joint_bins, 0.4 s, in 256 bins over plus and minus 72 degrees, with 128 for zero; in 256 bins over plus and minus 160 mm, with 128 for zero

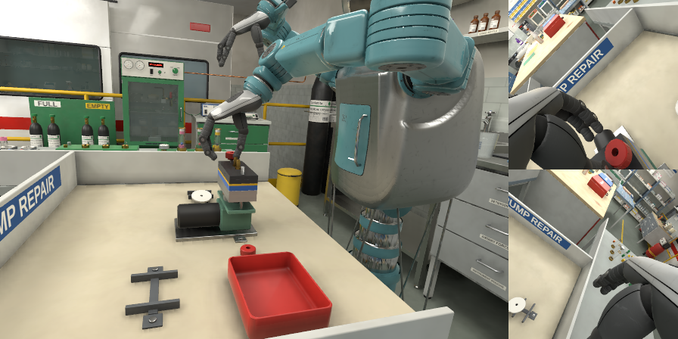R joints 128 21 -83 106 -96 96 -96, 464 -32 369, 0 0 -100, 100 0 0, 96, tips 15 -12 123, 21 106 124, 4 106 125. L joints 103 49 -97 122 53 -82 86, 512 192 159, 0 0 -100, -99 -16 0, 35, tips 13 -22 124, 24 -72 125, 6 -72 125. Torso joints 265. Base. Camera 535 834 284, -13 -96 -24, -99 12 6

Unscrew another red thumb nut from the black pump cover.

128 128 128 128 128 128 128 255 128 128 128 128 128 128 128 128 128 127 131 129 133 128 136 116 99 128 128 128 128 128 128 128 128 128 128 128 128 128
